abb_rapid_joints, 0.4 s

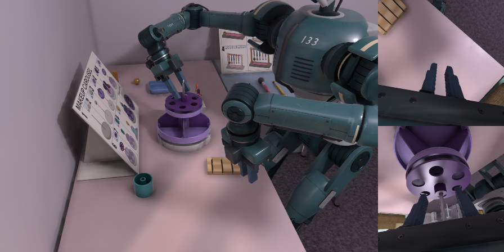R joints 88 54 -87 98 -57 88 -84, 406 -182 935, -35 44 -83, -79 -61 1, 54. L joints 105 56 -103 104 -71 95 -123, 408 263 939, -22 -4 -97, -18 98 0, 17. Torso joints 330. Base. Camera 737 713 1441, -31 -77 -56, -93 37 0
T_ROB_R: MoveAbsJ [88.0,54.0,-87.1,98.0,-56.9,88.0,-83.9], vmax, fine, tool0;
T_ROB_R: g_MoveTo 53.6;
T_ROB_L: MoveAbsJ [105.2,56.0,-102.9,103.9,-71.1,95.0,-122.6], vmax, fine, tool0;
T_ROB_L: g_MoveTo 17.2;
Set_torso [330.5];
Set_base [0.0,0.0,0.0];

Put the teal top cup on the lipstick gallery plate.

T_ROB_R: MoveAbsJ [91.6,58.7,-84.7,92.0,-57.6,96.1,-86.4], vmax, fine, tool0;
T_ROB_L: MoveAbsJ [95.0,41.3,-101.4,79.5,-59.1,88.2,-103.0], vmax, fine, tool0;
